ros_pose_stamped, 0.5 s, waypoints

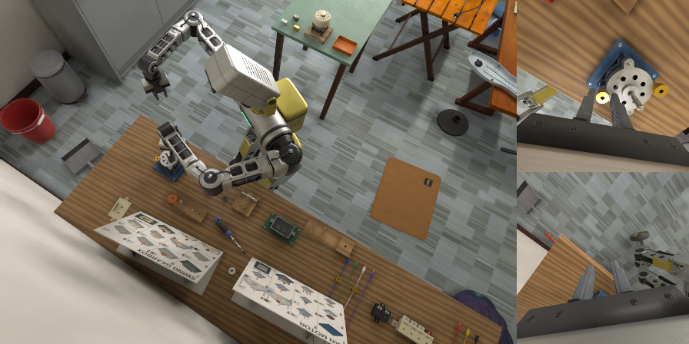R 358 -386 162, 0 0 -100, -100 7 0, 30. L 407 -105 100, 0 0 -100, 81 -58 0, 28. Base. Camera 407 579 1394, -20 -31 -93, -88 48 3
right_pose: {position: {x: 0.3584, y: -0.3858, z: 0.1617}, orientation: {x: -0.681, y: 0.732, z: 0.000, w: 0.001}}
right_gripper: {position: 0.0300}
left_pose: {position: {x: 0.4069, y: -0.1052, z: 0.1003}, orientation: {x: -0.890, y: -0.456, z: 0.000, w: 0.002}}
left_gripper: {position: 0.0277}
base: {forward: 0.0000, left: 0.0000, turn_left: 0.000}

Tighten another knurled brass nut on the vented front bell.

right_pose: {position: {x: 0.3579, y: -0.3857, z: 0.1614}, orientation: {x: -0.681, y: 0.732, z: 0.000, w: 0.001}}
left_pose: {position: {x: 0.4067, y: -0.1049, z: 0.1006}, orientation: {x: -0.474, y: -0.881, z: -0.001, w: -0.001}}
base: {forward: 0.0002, left: 0.0002, turn_left: 0.000}
